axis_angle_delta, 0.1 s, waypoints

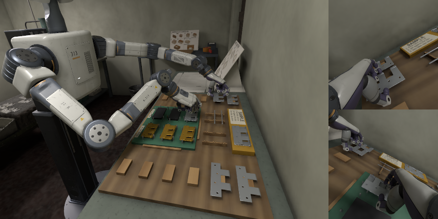R 588 64 892, 3 28 -96, 100 4 5, 17, tips 17 25 107, 17 70 108, 6 44 72, -10 40 63, -21 39 57. L 729 275 881, 6 -25 -97, -99 7 -8, 30, tips 16 -16 110, 15 -78 110, 6 -43 69, -10 -41 61, -21 -40 56. Base. Camera 669 -704 1296, -23 86 -45, 97 22 -6

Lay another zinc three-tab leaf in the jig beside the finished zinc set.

right position: 0.6 -2.0 1.3; rotation: -0.47 -0.34 0.82 0.6; gripper: 1.7; thumb: 0.0 0.1 0.0; index: 0.0 0.0 0.0; middle: 0.0 0.0 0.2; ring: 0.0 0.0 0.1; little: 0.0 0.0 0.2
left position: -0.5 -0.5 2.0; rotation: 0.17 0.98 -0.13 1.0; gripper: 1.5; thumb: 0.0 -0.2 0.0; index: 0.1 0.4 -0.1; middle: 0.0 0.0 -0.2; ring: 0.0 0.0 -0.1; little: 0.1 -0.1 -0.1
base: 0.0 0.1 0.0
